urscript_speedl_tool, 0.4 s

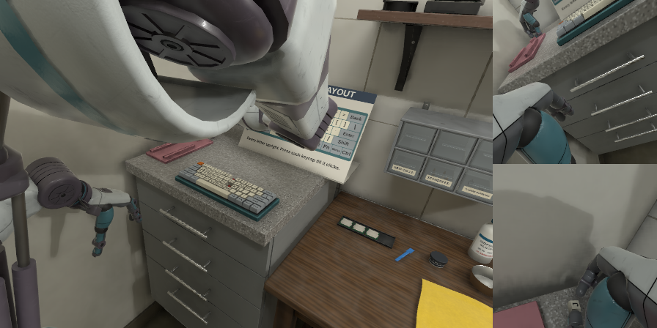R -124 456 1124, -26 96 11, -15 -15 98, 12, tips 24 36 133, 26 81 135, 9 54 93. L -314 551 602, -1 100 2, -36 2 -93, 119, tips 22 14 152, 30 -130 154, 6 -130 154. Base. Camera 1332, 3 47 88, 100 -7 0

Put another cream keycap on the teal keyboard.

speedl(in_tool([-0.002, -0.002, 0.016, 0.00, 0.01, -0.01]), a=5) # right
rq_move(247) # right
set_thumb([0.000, 0.004, 0.000]) # right
set_index([0.003, -0.015, 0.000]) # right
set_middle([0.000, 0.000, 0.000]) # right
speedl(in_tool([0.000, 0.000, 0.000, 0.00, 0.00, 0.00]), a=5) # left
rq_move(0) # left
set_thumb([0.000, 0.000, 0.000]) # left
set_index([0.000, 0.000, 0.000]) # left
set_middle([0.000, 0.000, 0.000]) # left
set_base([0.000, 0.000, 0.000])
